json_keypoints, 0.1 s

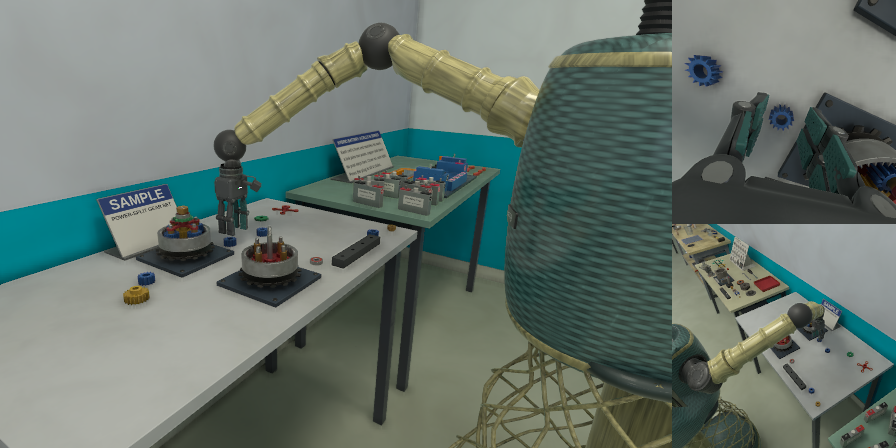R 870 -356 64, 1 0 -100, 25 97 0, 48. Base. Camera 385 744 483, 15 -93 -33, -98 -17 3
{"arm": {"points": [868.6, -355.4, 184.2, 861.1, -388.6, 64.2, 878.1, -322.8, 64.2]}, "base": [0.0, 0.0, 0.000]}

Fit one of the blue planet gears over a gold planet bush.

{"arm": {"points": [868.2, -354.5, 165.7, 860.8, -387.7, 45.7, 877.8, -321.9, 45.7]}}
